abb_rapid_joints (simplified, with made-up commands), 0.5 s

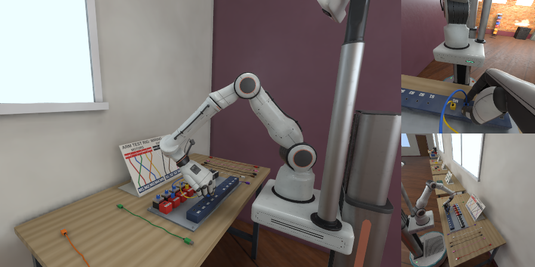R joints -26 33 102 -147 -103 78, 411 125 87, 0 -47 -88, -98 16 -9, 0, tips 19 53 176, 23 80 179, 9 64 89, -15 61 79, -31 60 72. Torso joints 520. Base. Camera -4 864 533, 52 -83 -19, -84 -54 2
MoveAbsJ [-26.5,33.1,102.4,-147.1,-102.7,77.8], v10, fine, tool0;
g_MoveTo 0.0;
Set_thumb [18.7,52.6,176.4];
Set_index [22.7,79.6,178.7];
Set_middle [9.4,64.5,88.8];
Set_ring [-14.7,61.1,79.4];
Set_little [-31.3,59.9,72.1];
Set_torso [520.4];
Set_base [0.0,0.0,0.0];

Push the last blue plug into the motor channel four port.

MoveAbsJ [-26.5,33.7,102.5,-147.4,-102.0,77.5], v20, fine, tool0;
Set_thumb [24.0,78.2,167.6];
Set_index [28.0,52.9,167.9];
Set_middle [9.4,64.6,89.1];
Set_ring [-15.0,61.5,79.1];
Set_little [-30.8,60.0,72.4];
Set_base [-0.2,0.1,0.0];
